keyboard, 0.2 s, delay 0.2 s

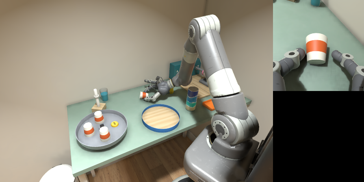R 44 586 908, -86 49 13, 6 -16 99, 59, tips 0 -42 175, 30 125 157, 0 40 178, -30 119 162. Base. Camera 614, -3 52 85, 100 5 0

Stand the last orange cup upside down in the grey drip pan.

> x15 thumb 0 -4 0 middle 0 2 0
